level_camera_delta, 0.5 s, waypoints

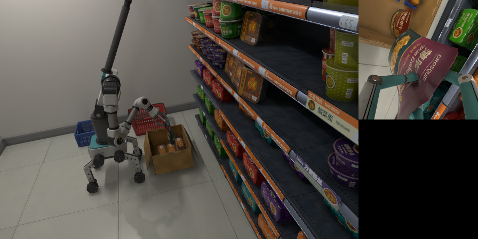R -229 1129 1851, 56 83 4, 83 -56 4, 14, tips 0 -6 199, 15 10 200, -14 10 200. Base. Camera 1614, -6 51 86, 99 12 0

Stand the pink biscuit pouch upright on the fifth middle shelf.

R651417377502493476486t500504499i499498499m501498499
